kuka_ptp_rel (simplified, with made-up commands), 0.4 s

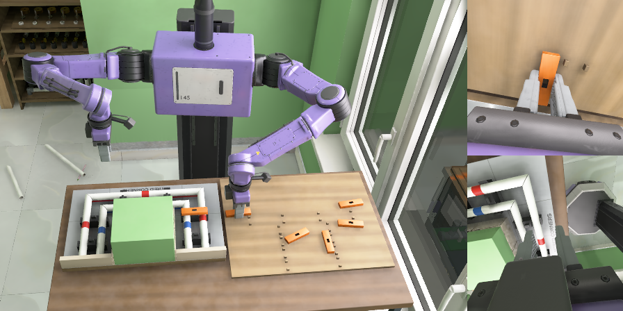R joints 116 78 81 127 61 124 -89, 384 -289 203, 0 -1 -100, -99 -11 1, 31. L joints 106 37 58 110 -63 -77 10, 451 128 23, 0 0 -100, 99 17 0, 21. Torso joints 699. Base. Camera 1578 57 1349, -72 3 -69, 0 100 4

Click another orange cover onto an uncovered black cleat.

R: PTP_REL {A1 -0.30, A2 0.25, A3 -0.17, A4 0.13, A5 -0.07, A6 -0.48, A7 0.11}
L: PTP_REL {A1 3.88, A2 -2.36, A3 4.65, A4 -3.56, A5 9.40, A6 -7.18, A7 -0.01}
L: GRIP(0.2)
SET_torso({t1 2.5})
